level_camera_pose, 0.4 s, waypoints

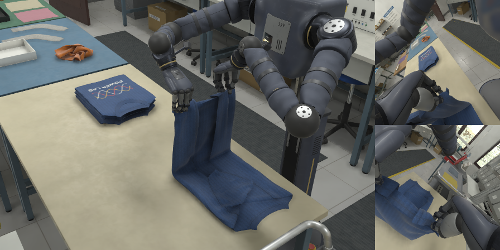R -12 686 1189, 0 100 -1, 63 -1 -78, 2, tips 15 34 125, 22 52 126, 2 50 127, -13 48 122, -28 49 109. L 147 686 1320, 1 100 0, 62 -1 -78, 0, tips 14 -37 125, 22 -53 126, 1 -51 125, -13 -47 122, -27 -49 109. Base. Camera 1783, 0 54 84, 100 0 0
R497672547500600499563499422002t500500500i500500500m500500500r500500500l500500500 L537672580501600500562499422000t500500500i500500500m500500500r500500500l500500500 B500500500

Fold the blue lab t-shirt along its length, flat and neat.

R493672555500600500557500418000t505544477i496474487m503486492r500499500 L534671585501600500557499418000t507458476i497525488m504512493r500501500 B500500540
